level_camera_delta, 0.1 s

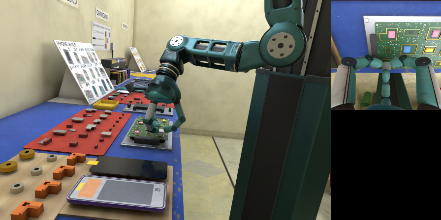R 2 225 611, -1 100 0, 54 0 84, 22, tips 0 -19 136, 17 10 136, -16 9 136. Base. Camera 262, 2 25 97, 100 -9 0

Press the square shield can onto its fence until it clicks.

R502501502500500499485t500503498i495497497m505497497 B500500500
